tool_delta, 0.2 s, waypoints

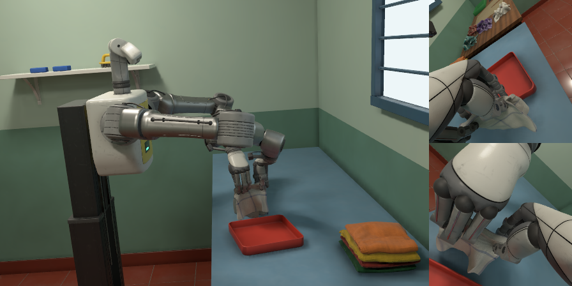R 145 541 1572, -1 100 4, -21 -4 98, 0, tips 18 45 132, 25 61 135, 7 62 135, -12 57 131. L 58 541 1550, 5 100 2, -28 0 96, 1, tips 18 -45 132, 24 -62 134, 6 -63 134, -11 -61 132. Base. Camera 1482, -2 22 98, 100 7 0

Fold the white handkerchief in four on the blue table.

R507488511498500502499t500506498i499497499m500497499r500500500 L508494511498501503499t500494498i500503499m500501499r500500500 B500500500
